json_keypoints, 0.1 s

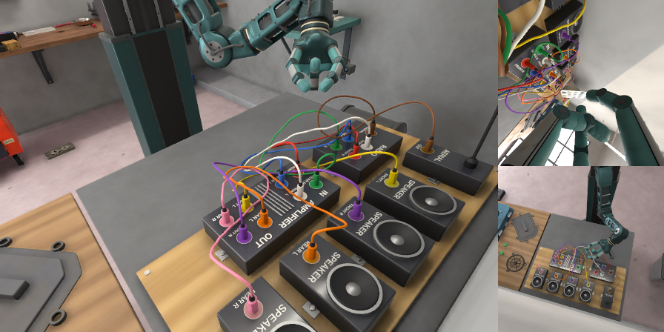R 533 45 212, 62 -73 -28, 18 -21 96, 28, tips 0 30 106, 16 9 153, -16 9 152. Base. Camera 851 -366 436, -63 48 -61, 65 76 -8
{"arm": {"points": [458.6, 132.5, 245.7, 529.2, 49.9, 189.6, 537.6, 39.7, 235.3], "thumb": [0.0, 29.9, 106.5], "index": [16.0, 9.2, 152.6], "middle": [-15.6, 9.0, 152.2]}, "base": [0.0, 0.0, 0.000]}

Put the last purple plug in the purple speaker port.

{"arm": {"points": [440.0, 132.6, 238.9, 509.1, 42.6, 193.3, 514.3, 35.5, 239.8], "thumb": [0.0, 29.9, 106.4], "index": [15.8, 9.3, 152.6], "middle": [-15.7, 8.8, 152.3]}}
